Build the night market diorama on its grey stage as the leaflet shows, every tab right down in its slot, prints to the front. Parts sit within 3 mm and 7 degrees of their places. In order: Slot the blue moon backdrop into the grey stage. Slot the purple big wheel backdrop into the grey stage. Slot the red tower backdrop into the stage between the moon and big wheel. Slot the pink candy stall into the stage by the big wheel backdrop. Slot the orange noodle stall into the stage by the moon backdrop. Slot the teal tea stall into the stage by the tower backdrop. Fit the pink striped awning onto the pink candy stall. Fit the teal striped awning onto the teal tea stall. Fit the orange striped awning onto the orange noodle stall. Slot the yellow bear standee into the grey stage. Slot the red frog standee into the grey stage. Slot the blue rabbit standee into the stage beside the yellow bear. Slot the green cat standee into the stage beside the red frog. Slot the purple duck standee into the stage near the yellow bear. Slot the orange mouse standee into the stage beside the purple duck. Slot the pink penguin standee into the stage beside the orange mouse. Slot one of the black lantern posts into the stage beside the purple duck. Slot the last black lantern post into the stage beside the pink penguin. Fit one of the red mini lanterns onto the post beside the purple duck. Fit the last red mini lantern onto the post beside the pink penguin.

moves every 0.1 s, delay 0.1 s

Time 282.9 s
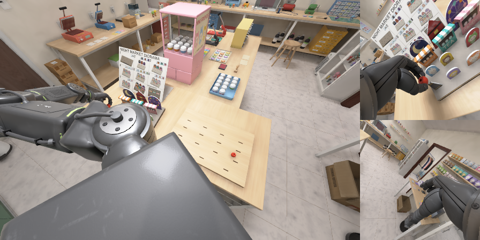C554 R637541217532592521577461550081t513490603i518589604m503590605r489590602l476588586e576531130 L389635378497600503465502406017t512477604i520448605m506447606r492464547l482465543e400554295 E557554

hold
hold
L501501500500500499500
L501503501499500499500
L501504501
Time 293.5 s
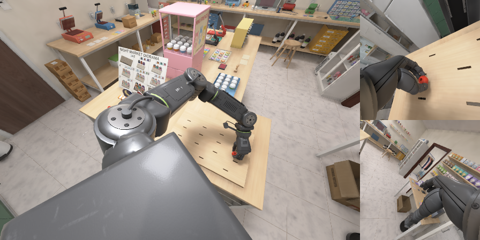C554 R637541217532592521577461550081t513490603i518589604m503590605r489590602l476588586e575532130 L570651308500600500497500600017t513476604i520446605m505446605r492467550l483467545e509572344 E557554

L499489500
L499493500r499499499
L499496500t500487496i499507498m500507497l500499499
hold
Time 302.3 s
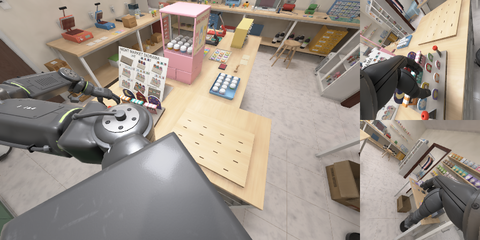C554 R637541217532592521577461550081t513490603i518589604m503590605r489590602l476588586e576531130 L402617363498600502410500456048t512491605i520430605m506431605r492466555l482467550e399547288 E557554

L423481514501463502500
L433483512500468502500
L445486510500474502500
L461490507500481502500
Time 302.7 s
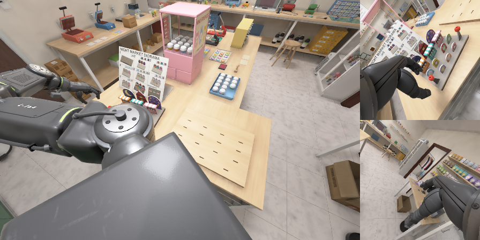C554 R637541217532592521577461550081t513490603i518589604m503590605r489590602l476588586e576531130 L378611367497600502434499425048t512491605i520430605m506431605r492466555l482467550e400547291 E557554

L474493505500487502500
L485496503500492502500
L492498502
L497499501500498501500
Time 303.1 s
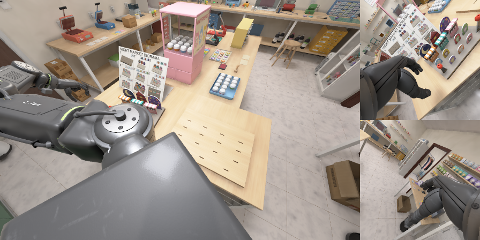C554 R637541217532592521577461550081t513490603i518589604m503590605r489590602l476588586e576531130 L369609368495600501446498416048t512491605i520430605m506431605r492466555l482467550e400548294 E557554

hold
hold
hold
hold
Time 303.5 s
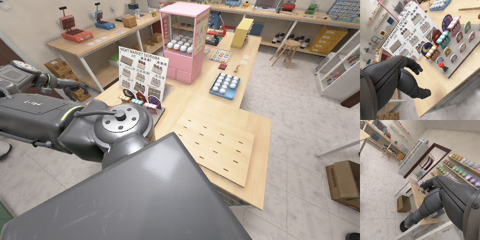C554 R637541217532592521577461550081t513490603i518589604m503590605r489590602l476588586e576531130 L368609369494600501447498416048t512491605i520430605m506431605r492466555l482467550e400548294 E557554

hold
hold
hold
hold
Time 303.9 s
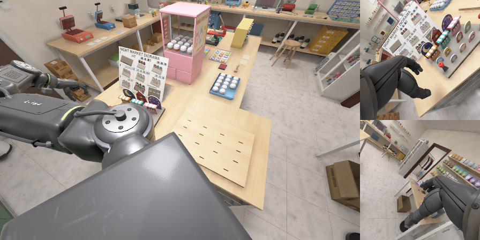C554 R637541217532592521577461550081t513490603i518589604m503590605r489590602l476588586e576531130 L368609369494600501447498416048t512491605i520430605m506431605r492466555l482467550e400548294 E557554

hold
hold
hold
hold
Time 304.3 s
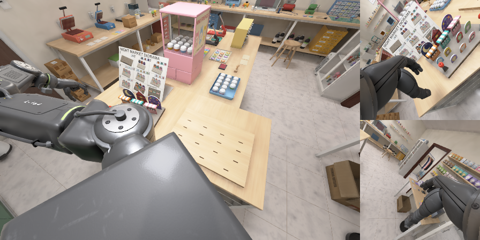C554 R637541217532592521577461550081t513490603i518589604m503590605r489590602l476588586e576531130 L368609369494600501447498416048t512491605i520430605m506431605r492466555l482467550e400548294 E557554

done
